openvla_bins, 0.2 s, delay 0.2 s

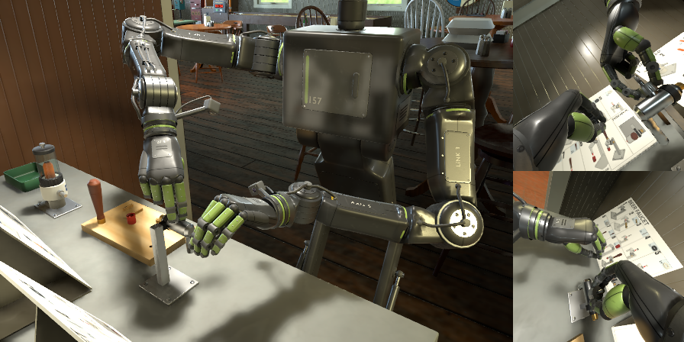R -150 73 758, 2 91 42, 19 41 -89, 20, tips 14 30 124, 25 64 126, 7 67 125, -10 41 57, -22 41 51. L -96 124 674, -67 69 -26, 42 65 64, 0, tips 15 -41 124, 21 -51 125, 4 -50 125, -12 -51 122, -28 -53 109. Base. Camera 1393, -2 -91 -42

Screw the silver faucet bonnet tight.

129 128 127 127 184 155 14 128 128 128 128 128 128 128 128 128 128 128 128 128 128 128 128 128 128 128 128 128 0 128 128 128 128 128 128 128 128 128 128 128 128 128 128 128 128 128 128
